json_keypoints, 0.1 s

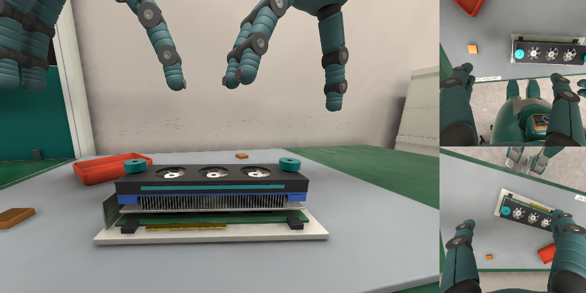R 366 -89 169, -7 12 -99, -42 90 14, 126, tips 0 -75 146, 12 74 147, -12 74 147. L 355 113 178, 0 0 -100, 0 -100 0, 126, tips 0 75 145, 12 -74 147, -12 -74 147. Base. Camera 189 -2 141, 98 -2 -20, -2 -100 0
{"right": {"points": [375.2, -103.3, 287.5, 396.7, -154.9, 158.6, 336.0, -23.6, 178.8], "thumb": [0.0, -74.9, 145.6], "index": [11.5, 73.7, 146.7], "middle": [-11.5, 73.7, 146.7]}, "left": {"points": [354.6, 112.5, 298.0, 354.6, 39.5, 177.9, 354.5, 185.6, 178.0], "thumb": [0.0, 75.1, 145.4], "index": [11.5, -74.0, 146.6], "middle": [-11.5, -74.0, 146.6]}, "base": [0.0, 0.0, 0.000]}

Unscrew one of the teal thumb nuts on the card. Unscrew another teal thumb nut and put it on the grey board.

{"right": {"points": [376.7, -97.1, 288.8, 408.2, -156.2, 165.3, 340.1, -27.2, 172.6], "index": [11.5, 73.6, 146.7], "middle": [-11.5, 73.6, 146.7]}, "left": {"points": [354.4, 112.5, 297.9, 354.4, 39.5, 177.9, 354.4, 185.6, 178.0]}}
